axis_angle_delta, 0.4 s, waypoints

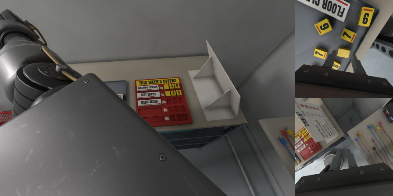R 624 -274 470, 23 19 -96, 47 -88 -6, 20. L 111 440 46, 0 0 -100, -52 -85 0, 47. Base. Head 44 58. Camera 100 48 720, 38 37 -85, 70 -72 0

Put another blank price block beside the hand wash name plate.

right position: 0.1 0.0 0.0; rotation: -0.36 0.81 -0.46 0.2
left position: -0.3 0.2 -1.1
base: 0.0 0.0 0.0
head: -0.1 0.0
